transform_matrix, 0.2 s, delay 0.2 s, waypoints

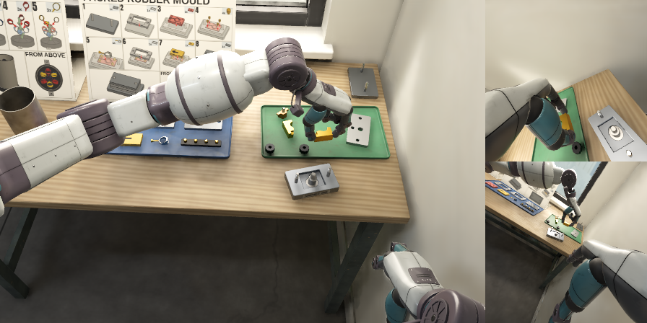R 738 199 176, 0 0 -100, 14 99 0, 119, tips 21 -14 152, 30 130 154, 6 130 155. L 713 651 97, 0 1 -100, -99 -16 0, 25, tips 21 -27 153, 22 -88 155, 9 -56 79. Base. Camera 475 -55 916, 3 61 -79, 100 -4 1
right matrix: -0.991 0.136 -0.003 0.738 0.136 0.991 0.002 0.199 0.003 0.001 -1.000 0.176; gripper: 0.119; thumb: 0.021 -0.014 0.152; index: 0.030 0.130 0.154; middle: 0.006 0.130 0.155
left matrix: 0.161 -0.987 -0.005 0.713 -0.987 -0.161 0.014 0.651 -0.015 0.002 -1.000 0.097; gripper: 0.025; thumb: 0.021 -0.027 0.153; index: 0.022 -0.088 0.155; middle: 0.009 -0.056 0.079
base: 0.000 0.000 0.000

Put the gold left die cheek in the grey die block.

right matrix: -0.991 0.136 -0.003 0.738 0.136 0.991 0.001 0.198 0.003 0.001 -1.000 0.176
left matrix: -0.229 -0.973 0.000 0.699 -0.973 0.229 -0.003 0.628 0.003 -0.001 -1.000 0.098; gripper: 0.010; thumb: 0.023 -0.055 0.146; index: 0.026 -0.059 0.147
